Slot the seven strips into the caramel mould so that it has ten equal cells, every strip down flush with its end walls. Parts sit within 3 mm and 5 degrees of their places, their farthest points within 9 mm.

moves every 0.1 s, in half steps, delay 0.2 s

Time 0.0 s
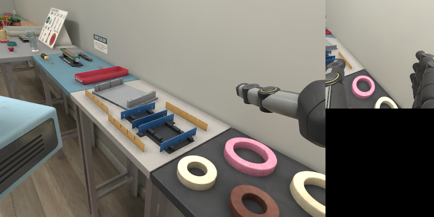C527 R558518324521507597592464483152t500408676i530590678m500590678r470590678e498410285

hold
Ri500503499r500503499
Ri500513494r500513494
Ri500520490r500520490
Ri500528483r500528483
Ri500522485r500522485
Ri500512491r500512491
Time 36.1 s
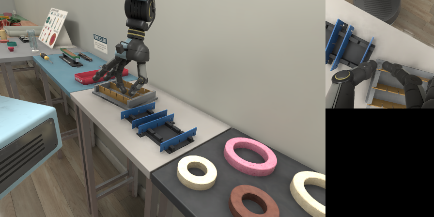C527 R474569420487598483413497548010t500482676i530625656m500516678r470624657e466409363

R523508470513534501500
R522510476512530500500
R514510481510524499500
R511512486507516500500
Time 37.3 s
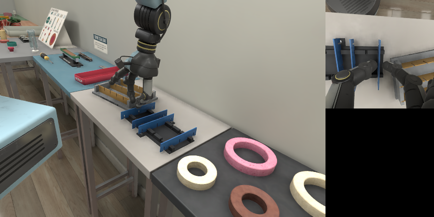C527 R481574412484599502437488576010t500482676i530625656m500516678r470624657e472406354

R499510502
R501522503
R501528503
R502528501
R500522500t500504500m500496500
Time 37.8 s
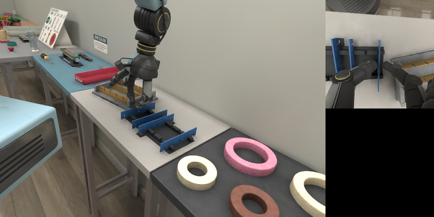C527 R481577412484599502437488576010t500482676i530625656m500516678r470624657e474409357

R500514500
R500506500t500504500m500496500
Rt500504500m500496500
Rt500504500m500496500
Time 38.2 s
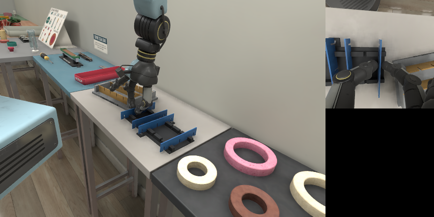C527 R481581412484599502437488576004t500485676i530625656m500513678r470624657e475411359

Rt500504500m500496500
Rt500504498i500498502m500494497r500499501
R498488499t500509495i500493506m500484492r500494505
R498470499t500515492i500493506m500476487r500493506
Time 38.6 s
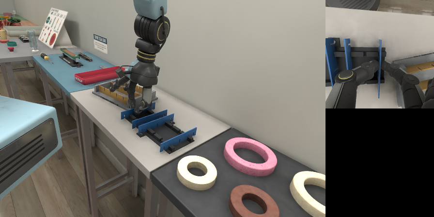C527 R481581412484599502437488576000t500488676i530625656m500511679r470624657e475411359

R498452503i500492506m500476487r500492506
R498442511500498500500t500515493i500492506r500492506
R493448538501492498500i500492506r500492506
R484460568501488498500i500492505r500492505
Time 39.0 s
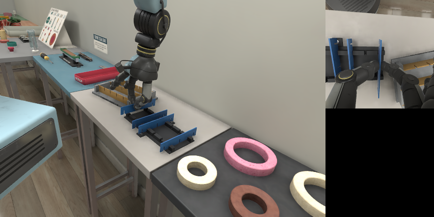C527 R481574413484599503437488576000t500489675i530617663m500509677r470616664e471406354

R477478594500484500500i500492505r500492505
R475492606500480500500i500492505r500492505
R478504597502482501500i500492505r500492505
R482510578503486499500i500492505r500492505
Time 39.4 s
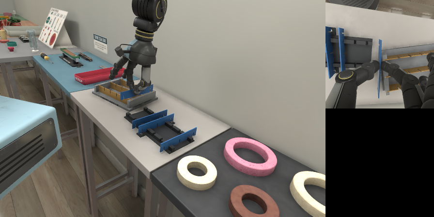C527 R478567428484599501429488570000t500489675i530607670m500509677r470607670e468408360

R489516552503490499500
R494520529
R497518512r500499500
R501512503
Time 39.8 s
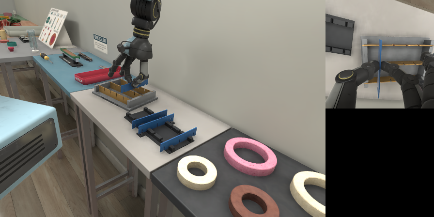C527 R474570443484599500423488562000t500489675i530599675m500509677r470599675e469414369

hold
R501502498r500498500
hold
Rr500497501
